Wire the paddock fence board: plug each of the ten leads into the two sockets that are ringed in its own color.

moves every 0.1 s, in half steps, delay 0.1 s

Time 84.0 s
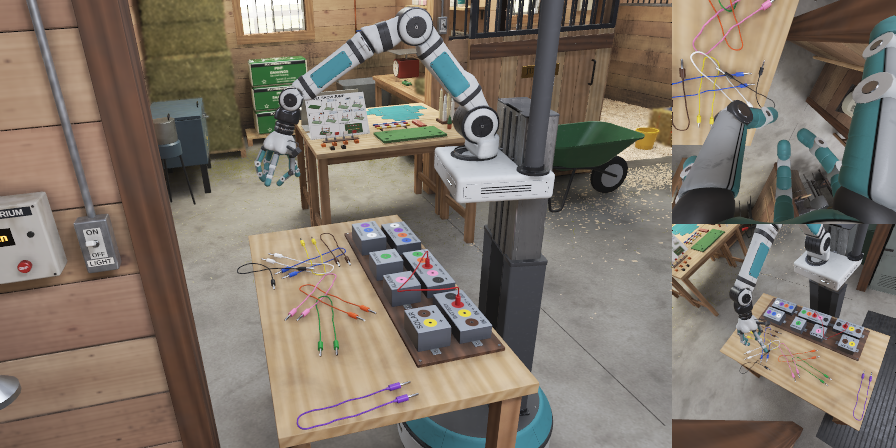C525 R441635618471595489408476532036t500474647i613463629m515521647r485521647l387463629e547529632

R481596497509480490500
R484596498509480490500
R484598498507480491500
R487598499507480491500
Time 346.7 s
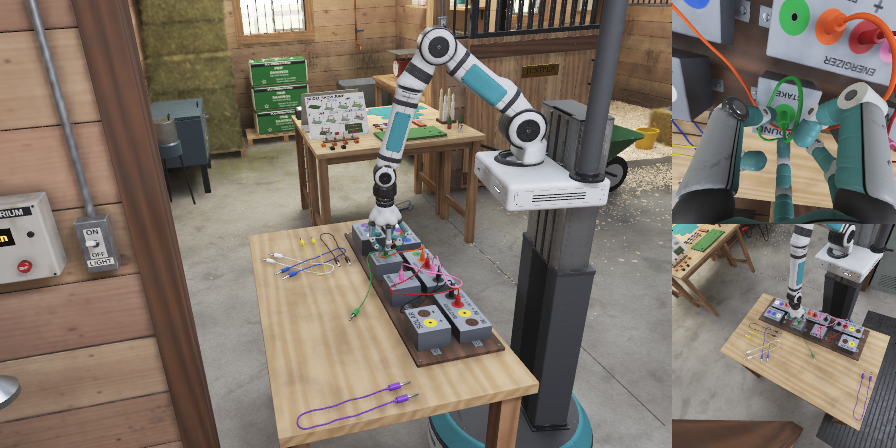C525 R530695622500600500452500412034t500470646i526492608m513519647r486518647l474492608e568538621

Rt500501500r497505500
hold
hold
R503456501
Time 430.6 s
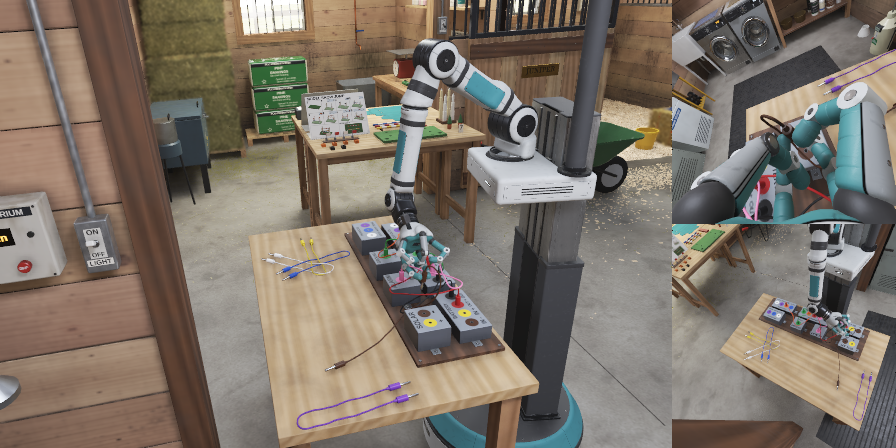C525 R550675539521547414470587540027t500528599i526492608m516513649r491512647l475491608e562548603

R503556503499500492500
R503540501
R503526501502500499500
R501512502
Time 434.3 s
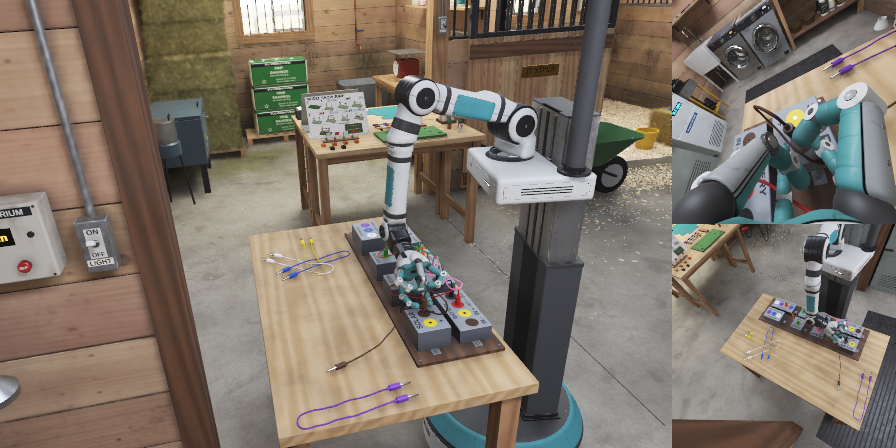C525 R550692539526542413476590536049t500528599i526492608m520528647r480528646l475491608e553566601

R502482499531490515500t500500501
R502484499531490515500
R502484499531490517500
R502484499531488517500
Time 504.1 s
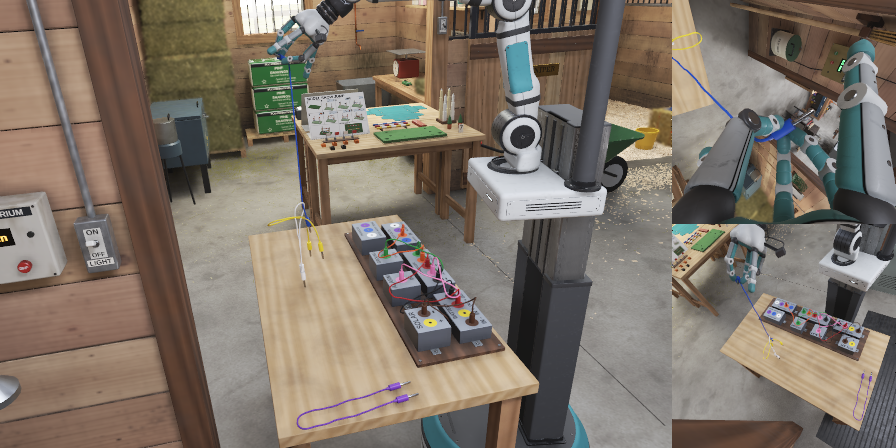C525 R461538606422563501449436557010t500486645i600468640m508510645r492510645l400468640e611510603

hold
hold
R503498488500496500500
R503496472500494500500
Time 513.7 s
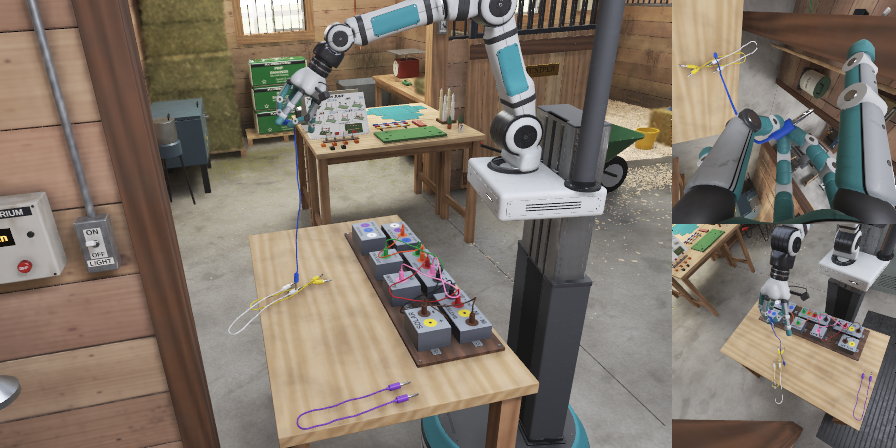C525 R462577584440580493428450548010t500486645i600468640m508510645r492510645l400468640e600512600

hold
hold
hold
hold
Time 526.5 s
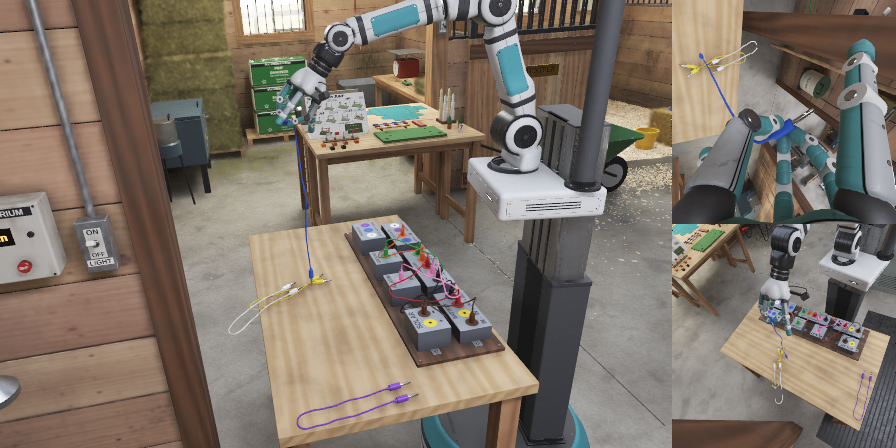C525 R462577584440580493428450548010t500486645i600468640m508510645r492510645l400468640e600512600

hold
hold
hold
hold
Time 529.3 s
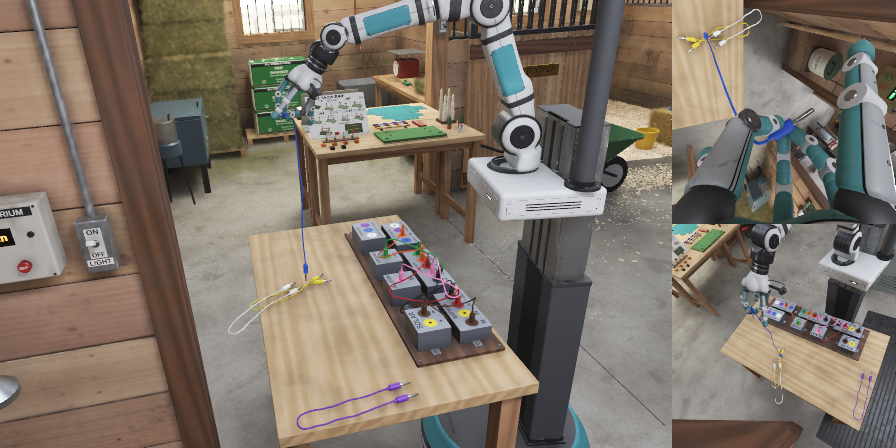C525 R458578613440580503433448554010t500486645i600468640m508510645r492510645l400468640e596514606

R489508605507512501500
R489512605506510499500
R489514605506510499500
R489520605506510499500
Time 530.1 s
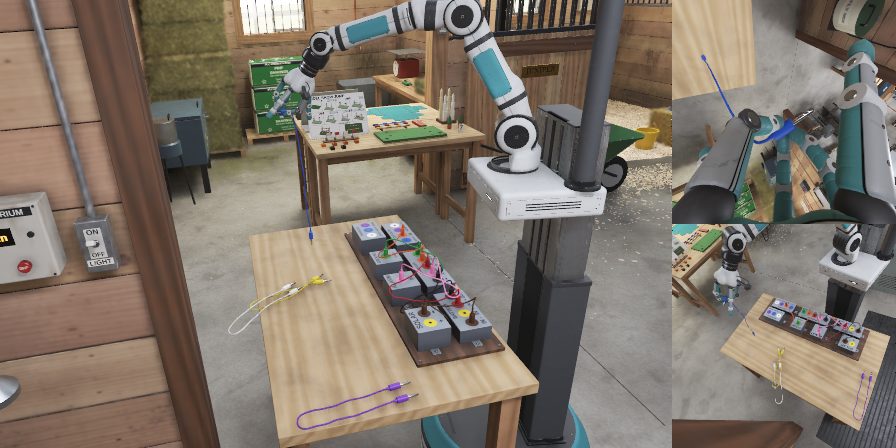C525 R452587655444581517440446558010t500486645i600468640m508510645r492510645l400468640e584520615

R508584492501492487500
R515578450500486485500
R519564424500482485500
R520548411502480488500
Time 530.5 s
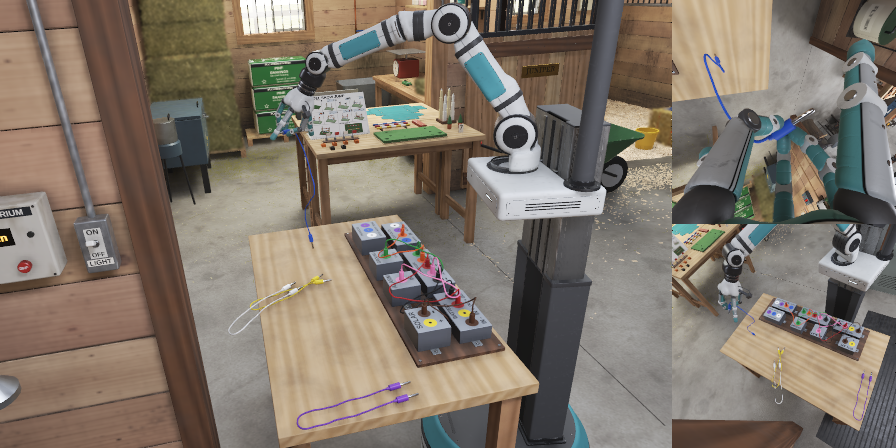C525 R453606654453587514430453554010t500486645i600468640m508510645r492510645l400468640e577523617

R521538404500478489500
R521538404500478489500
R519544409502478488500
R518550411502478488500
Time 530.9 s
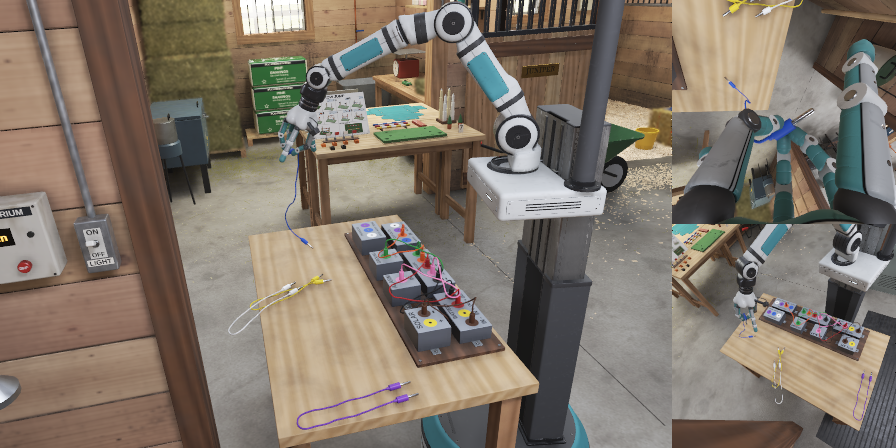C525 R458616633458591507418459541010t500486645i600468640m508510645r492510645l400468640e578523611

R518558416501478487500
R518564420501478487500
R518568425501478487500
R515572430501480487500
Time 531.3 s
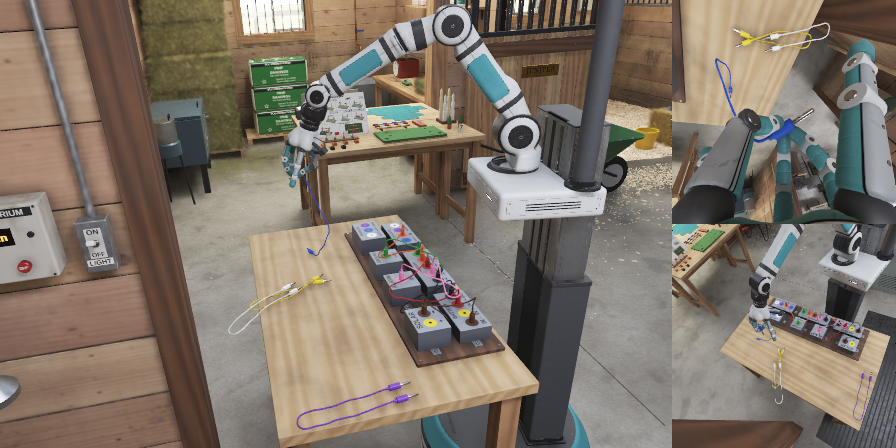C525 R461627616466594503410466528010t500486645i600468640m508510645r492510645l400468640e574524607

R515578435501480487500
R514582437501480487500
R514584442501482487500
R513586449501484487500t499533472m498474484r501474485
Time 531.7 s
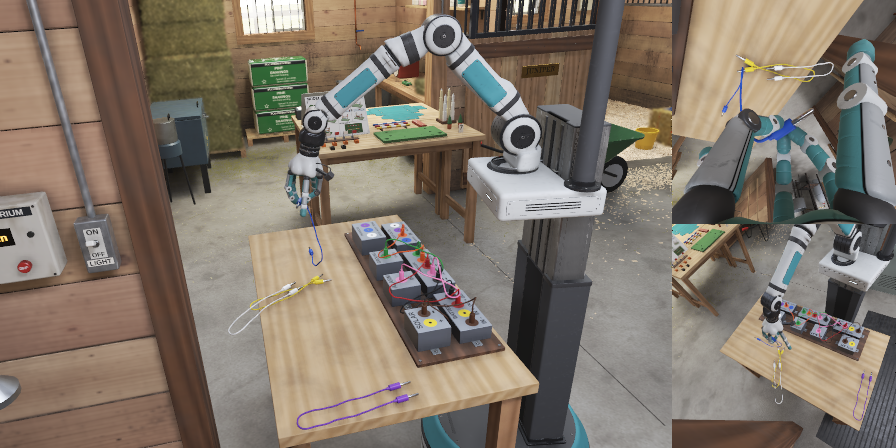C525 R464645601475597500404476513010t500486645i600468640m508510645r492510645l400468640e566530602

R510590452502482488500
R510594457502482488500
R509594461502484488500
R509596466502486490500
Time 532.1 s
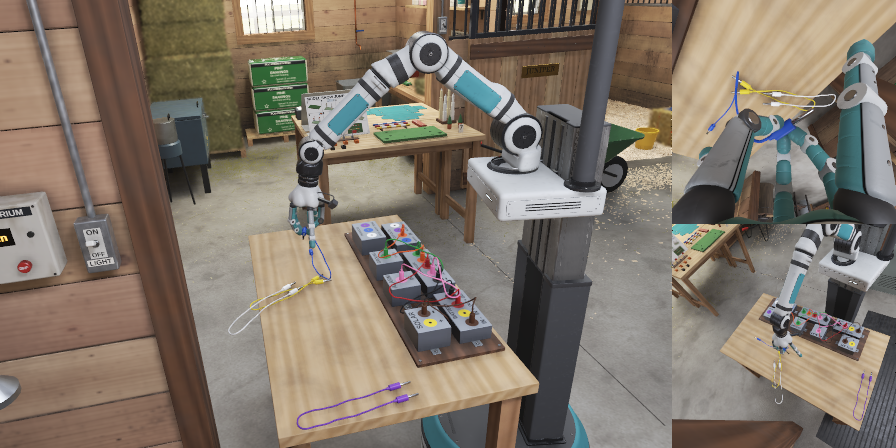C525 R466665590485599499401485500010t500486645i600468640m508510645r492510646l400468640e556541598

R509598470502486490500
R509600474500488491500
R506600480500488491500
R504602485501488493500
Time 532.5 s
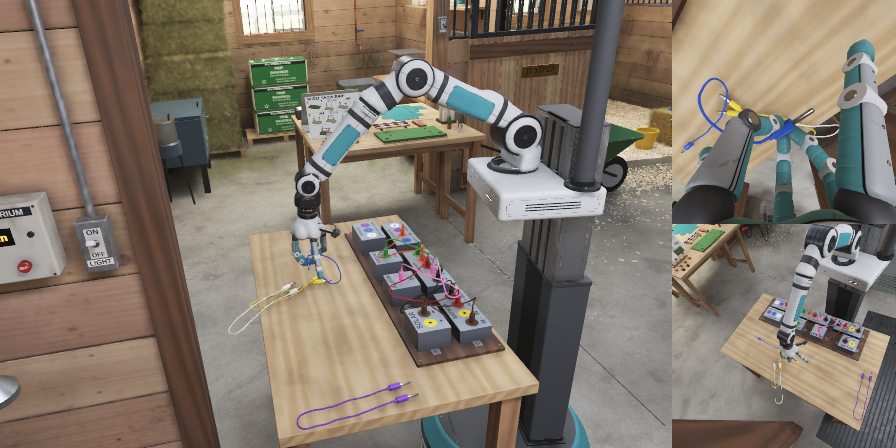C525 R468690582494600499401494488010t500486645i600468640m508510645r492510646l400468640e544560592

R505600487500488496500
R504590489500492496500
R502574495501494497500
R502554499
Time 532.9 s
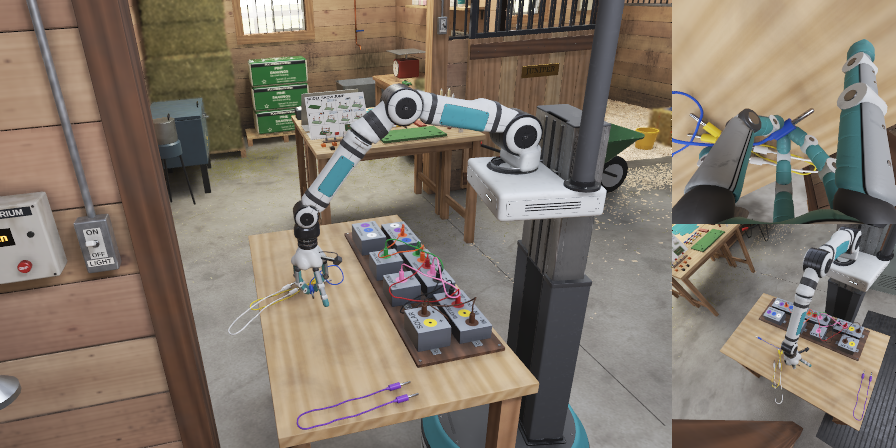C525 R469712579500600500402500481010t500486645i600468640m508510645r492510646l400468640e539577590

R503536501t500531475m483478479r517477479
R503522503
R503514501499500498500
R501506502
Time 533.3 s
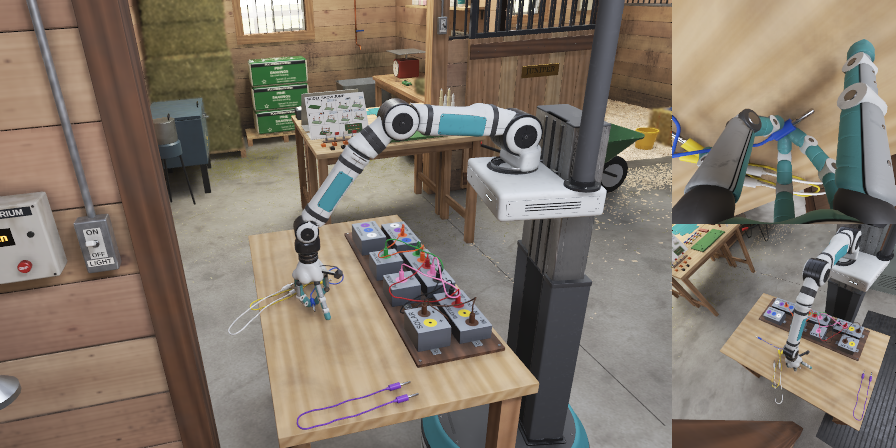C525 R469719579499600500402500480010t500487645i600468640m507511645r494511645l400468640e538581590

hold
hold
hold
hold
hold
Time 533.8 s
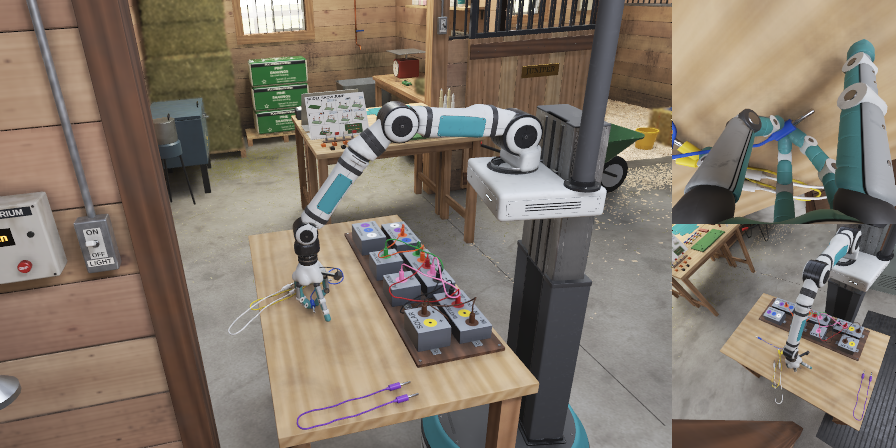C525 R469720579500600500402500480010t500487645i600468640m506511645r494511645l400468640e538583590

hold
hold
Rt500527479i501499499m487480482r514479482l499499499
Rt500511491i504498497m496492492r504492492l495498496
Rt500492500i507497495m507507500r493507500l492497494
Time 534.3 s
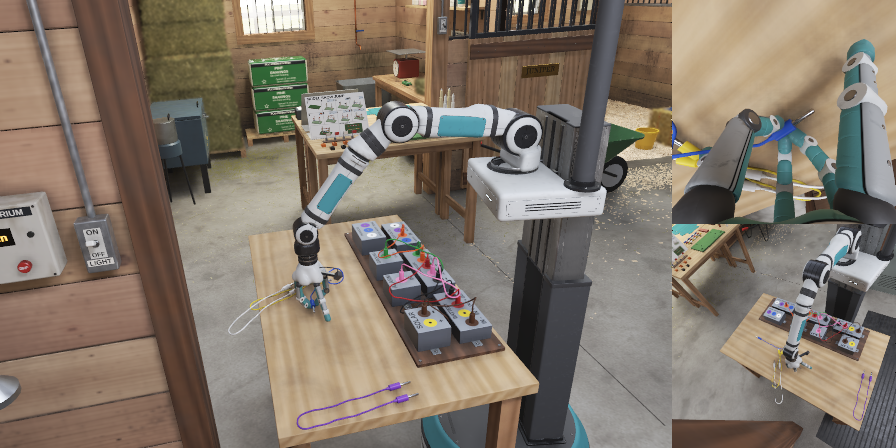C525 R469720579500600500402500480010t500487645i600468640m507511645r494511645l400468640e538583590

Rt500484502i513496489m510512502r489513502
Rt500483503m511514503r488514503l493498494
Rt500488502m508510502r492510502l494498494
Rt500497500i506498494m503504500r497503500l494498495
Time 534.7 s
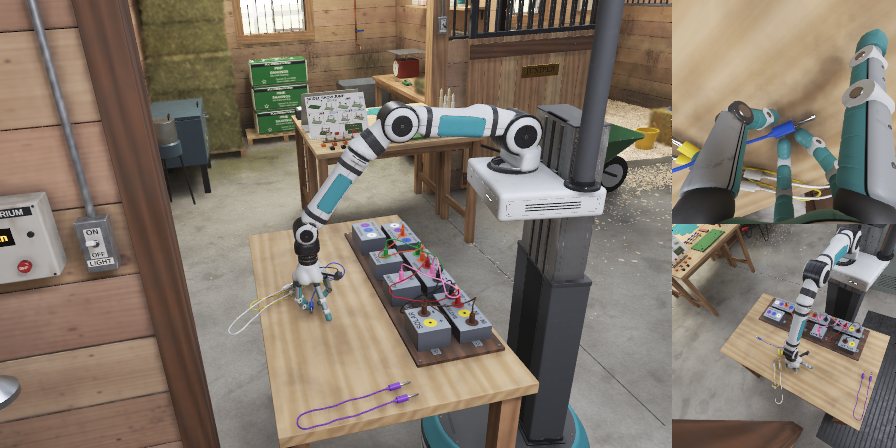C525 R469720579500600500402500480040t500471647i609465633m516522646r484523647l392465634e538583590

Ri504499496
Rr501499500
Ri504499496m500499500
R501494502
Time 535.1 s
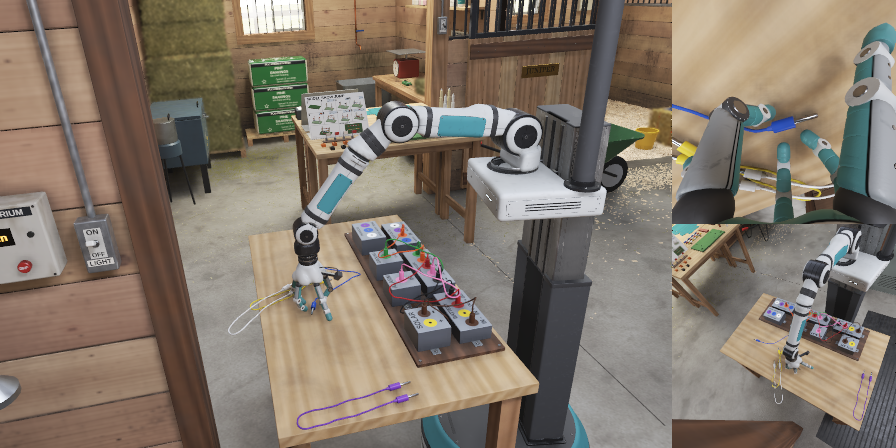C525 R469720579500600500402500480044t500470646i610465632m518524646r482524646l387463629e538583590

R501486502
R503464501
R503434501
R501414502
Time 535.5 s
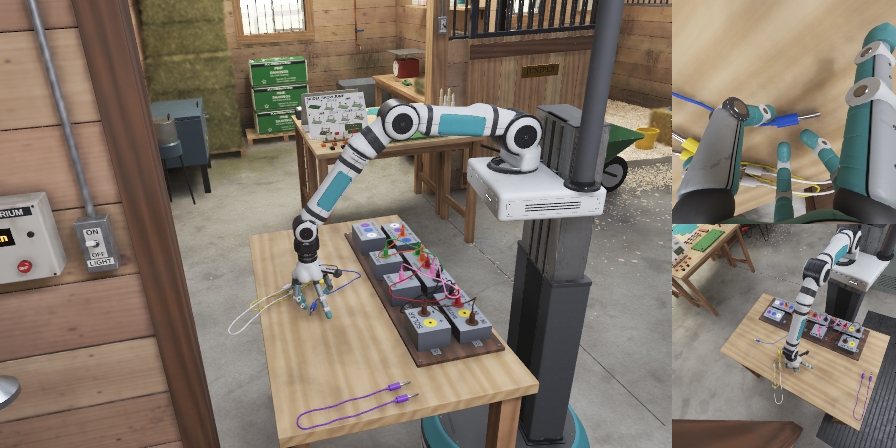C525 R469715579500600500402500480043t500470646i610465632m518524646r483524647l387463629e539576590

R501410502
R503432501
R503468501
R503492501500500500500
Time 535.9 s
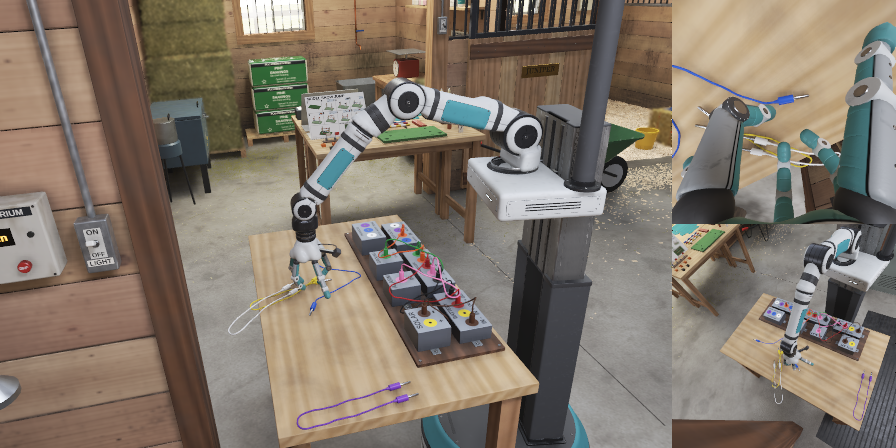C525 R468699579500600500402500480043t500470646i610465632m518524646r483524647l387463629e542567590

R501498502
hold
Rt500503501i500499500m499500501r500500501l504502504
Rt500516501i488505510m498498503r501500504l519508515
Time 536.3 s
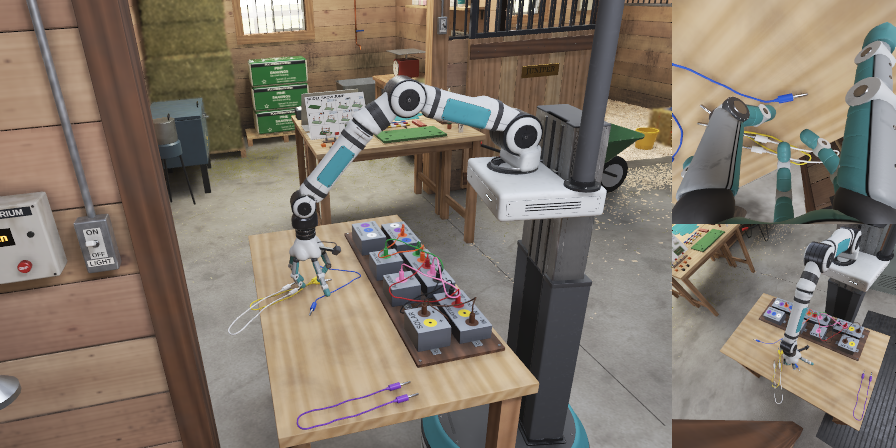C525 R468699578500600500402500480043t500471647i610465632m518524646r483524647l388463630e542566590

Rt500536495i452518524m497498507r503498506l554522527
Rt500545488i426528524m497497507r505498507l573530524
Rt500539483i430526515m497498505l569528513
Rt500523486i453518503m498497502
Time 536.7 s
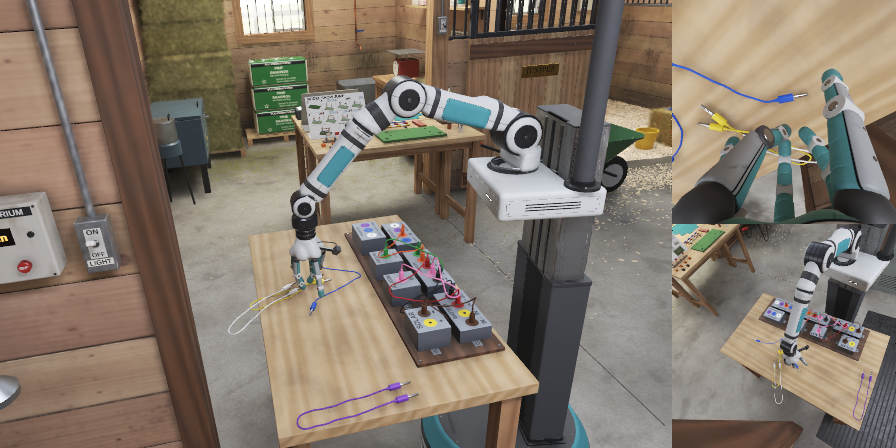C525 R468699578500600500402500480031t500514639i550487658m516523654r485524655l450490658e542566590

Ri478508498
Rt500502499i494502499r501498499l510503497
Rt500494505i492501492m494491491r506491491l508500492
Rt500490508i492499476m498496476r501495477l509498476
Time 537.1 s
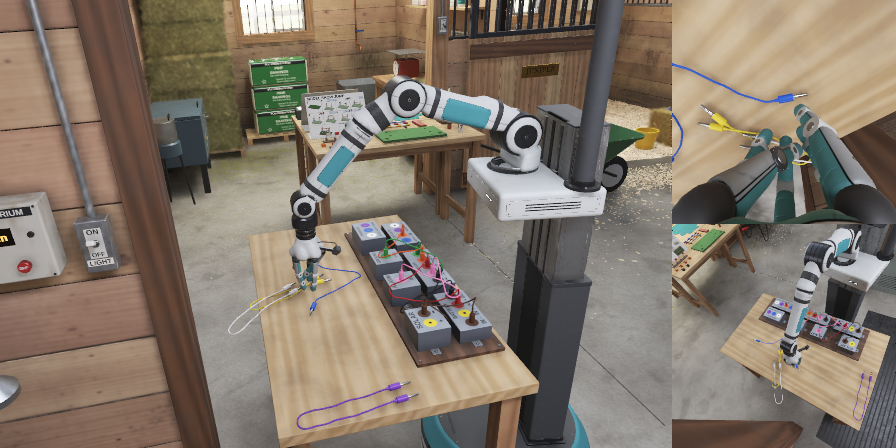C525 R468699578500600500402500480033t500524632i529495656m514521655r488521654l475499655e542566590

Rt500479513i495498459m502502459r496501460l502495460
Rt500483511i502496459m506508465r494506465l494493461
Rt500483511i509496475r497507476l491495478
Rt500492505l493497493
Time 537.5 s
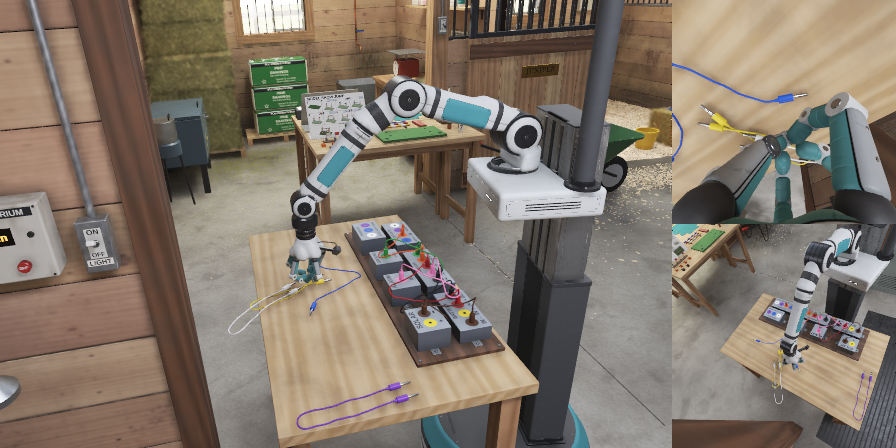C525 R468699578500600500402500480018t500507643i519494614m514518616r486517616l480494614e542566590

Rt500495502i505498497m502503497r498504497l495498497
Rm501502496r499502497l497499497
R503498503504494505500
R504496505512486512500
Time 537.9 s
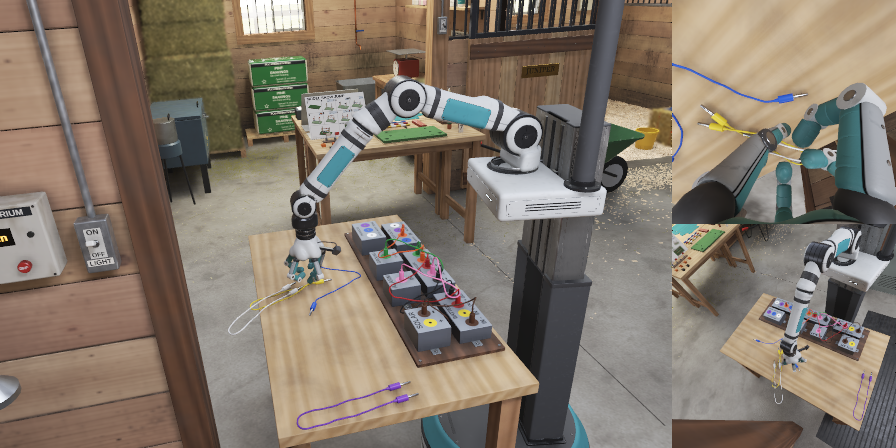C525 R469699579499600501402499478020t500500646i526492608m516522609r484521609l474492609e542565590

R505496507517478519500
R507500506517474523500
R507504506514472522500
R506504508511472521500
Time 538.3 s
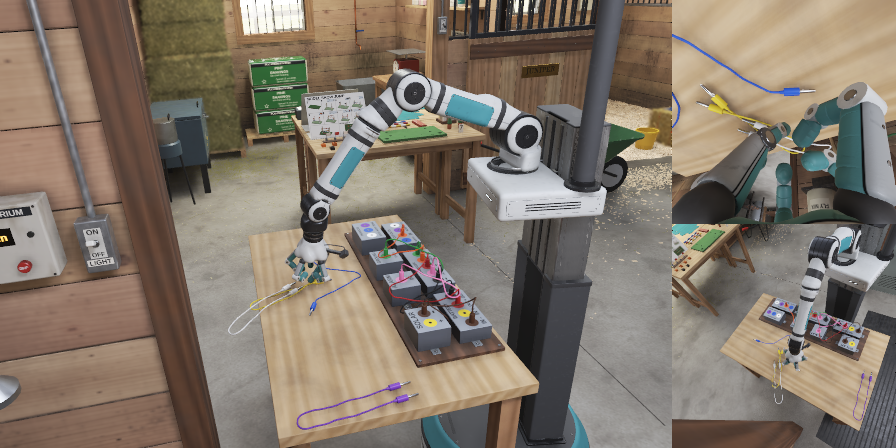C525 R469699580482598511409488460020t500500646i526491608m516522608r484521609l474492609e545560587

R506504508507470521500
R506506508502468521500
R506506508497470519500
R506506508491472515500
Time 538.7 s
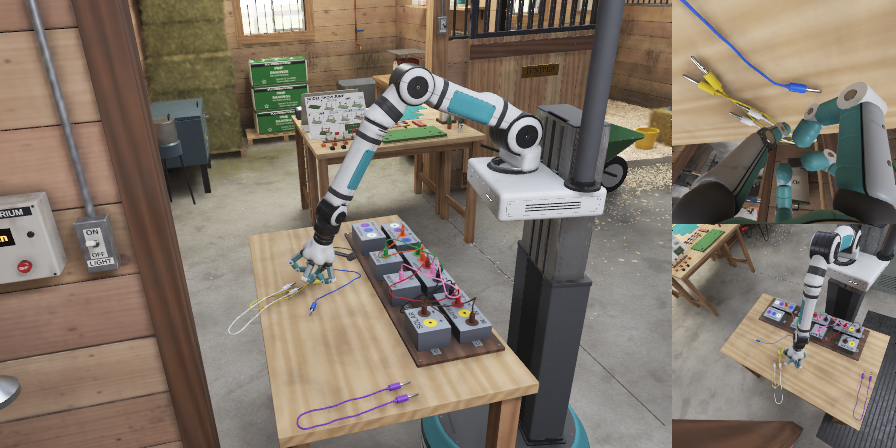C525 R469700581467594509422478442020t500500646i526491608m516522608r484521609l474492609e547558587

R507508510489472514500
R505508511484470513500
R504508509481470511500
R504508509479472507500
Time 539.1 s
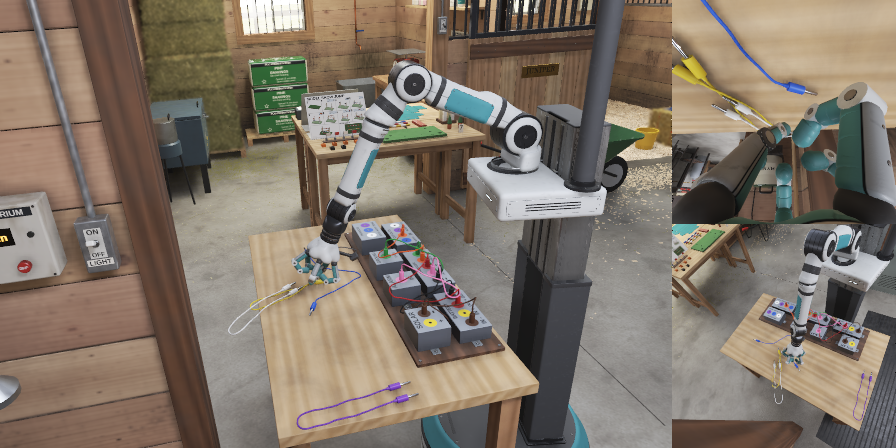C525 R469703582457590488441463428020t500500646i526491608m516522608r484521609l474492609e546557595

R505510507477472503500
R503510507475470502500
R503508507476470500500
R503508507478470499500
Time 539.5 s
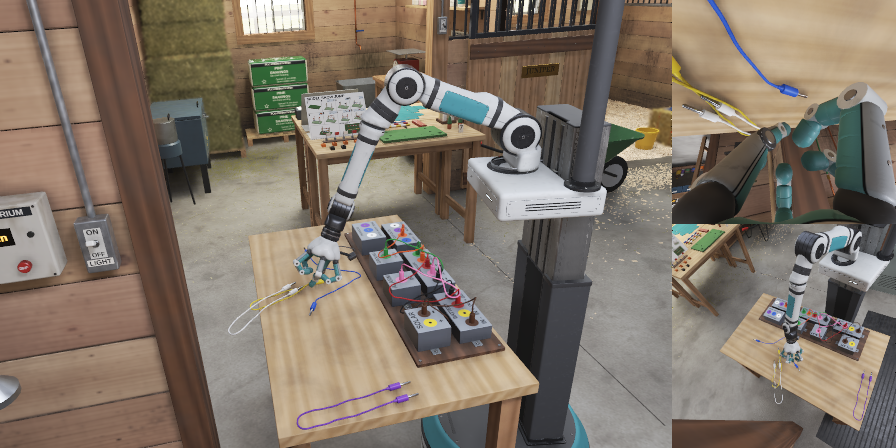C525 R470705583461586467456450425020t500500646i526491608m516522608r484521609l474492609e544560602

R501508506480468498500
R501510506482466495500
R501508506486466493500
R500508504491464493500
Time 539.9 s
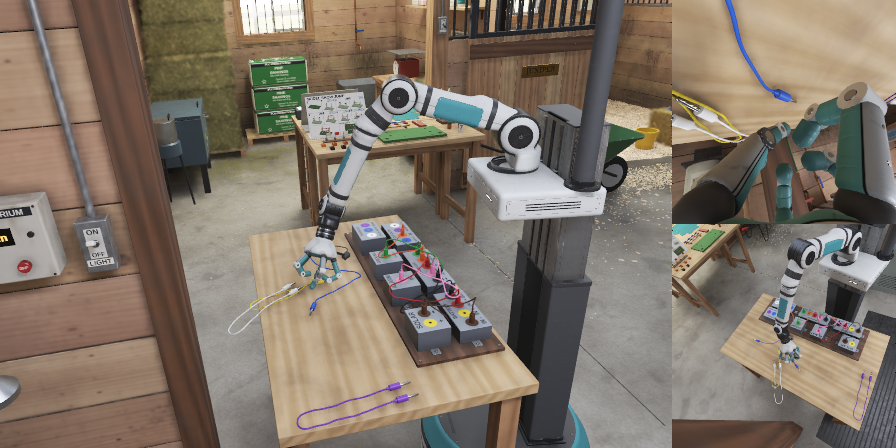C525 R470707583474581447472441424020t500500646i526491608m516522608r484521609l474492609e541568611

R501506502493468494500
R501502502496482495500
hold
hold
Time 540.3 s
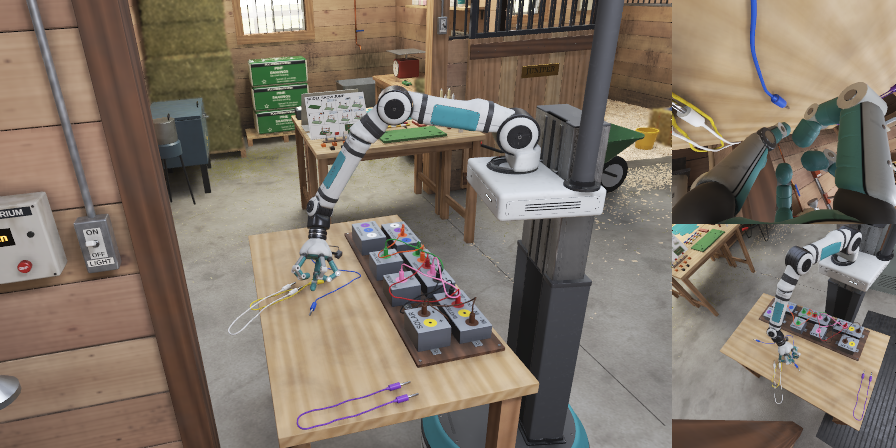C525 R470708583488579440484438423020t500500646i526491608m516522608r484521609l474492609e539576614

hold
Rt500512488
Rt500520481
Rt500519480
Rt500514480
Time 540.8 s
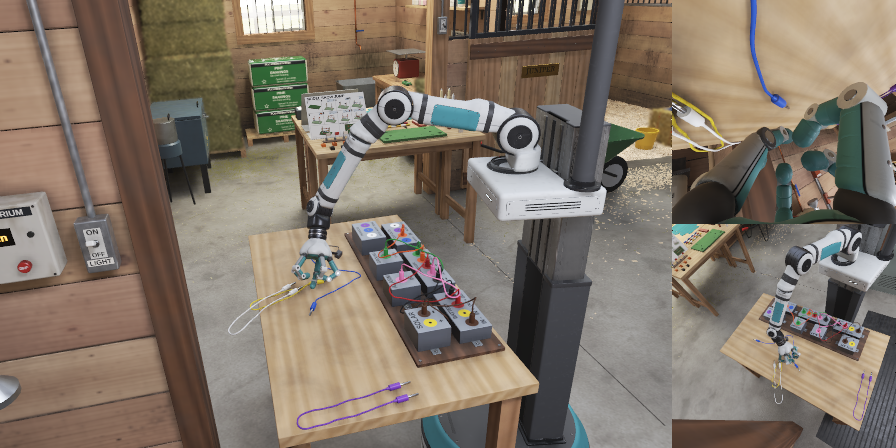C525 R470708583488579440484438423030t500515633i526491608m516522608r484521609l474492609e538577614

R503498501t500509482
Rt500506482
Rt500504482
hold
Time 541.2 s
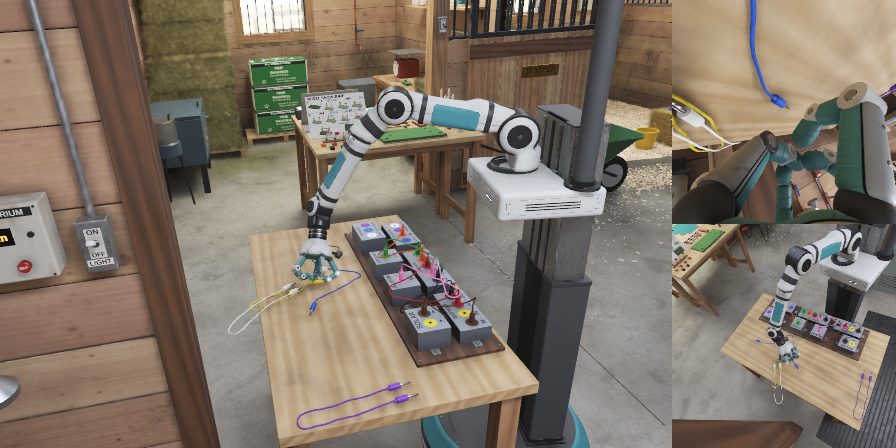C525 R470708583488579440484438423037t500526613i526491608m516522608r484521609l474492609e538577614

hold
Rm496494503r505494502
hold
Rm495494502r505494502
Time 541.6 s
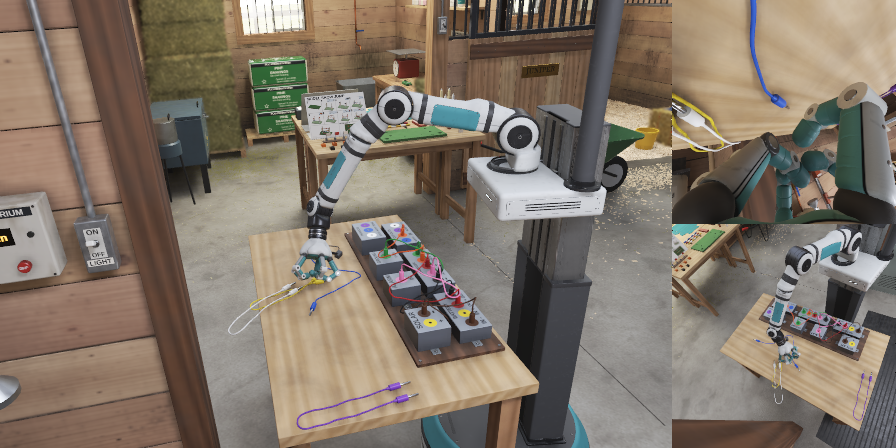C525 R470708583488579440484438423038t500528600i526491608m515521609r485521609l474492609e538577614

Rm496494502r503495503
Rm497496503r502496504
Rm498497504r502497504
Rm499499505r501499505
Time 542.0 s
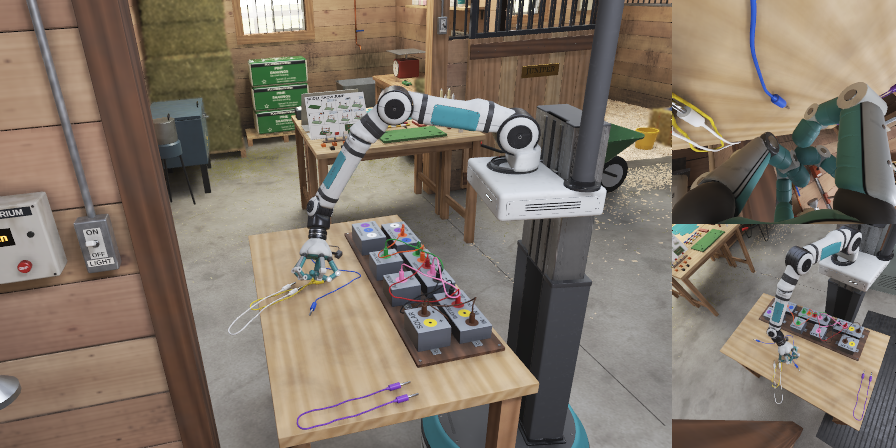C525 R470708583488579440484438423027t500528601i526491608m511515613r489515614l474492609e538577614

Rm500500505r500501506
Rm500501506r499501506
Rm501502506r499502506
Rm501502506r499502506
Rm501502506r499502506
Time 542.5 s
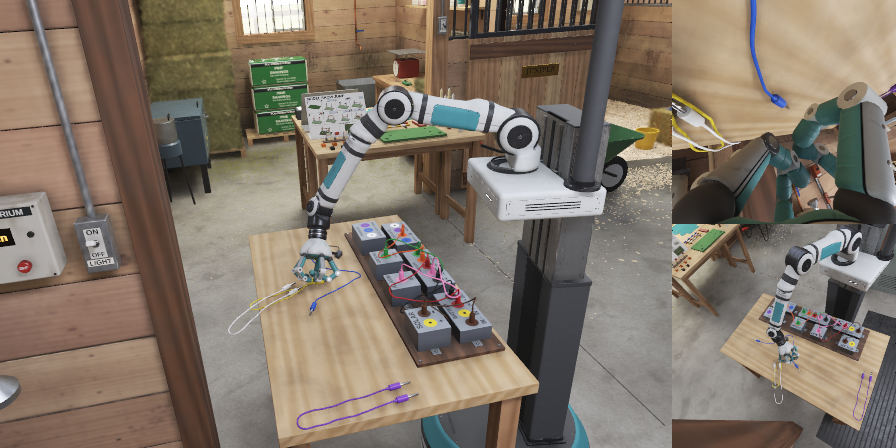C525 R470708583488579440484438423028t500528600i526491608m511515622r489515623l474492609e538577614

Rm495493501r505493501
Rm499499504r500499504
Rm501501505r499501505
Rm503504506r497504506
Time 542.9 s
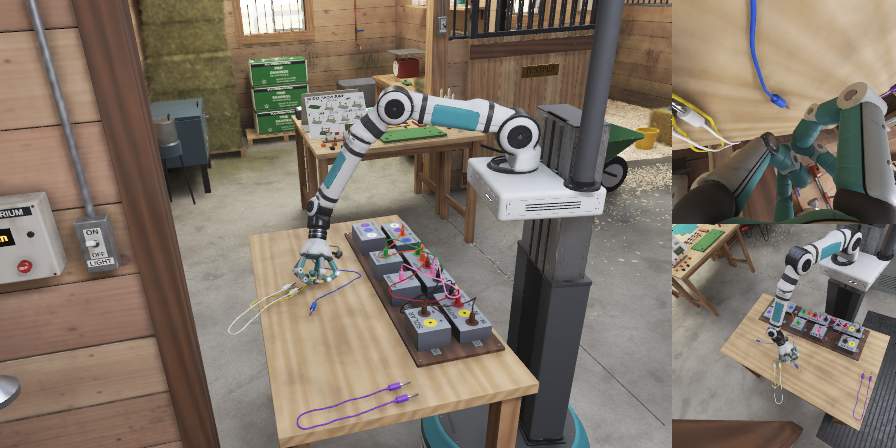C525 R470708583488579440484438423024t500528600i526491608m509513627r490513628l474492609e538577614

Rm503504506r497504506
Rm502503505r497504505
Rm502503505r497504505
Rm503503505r498504505
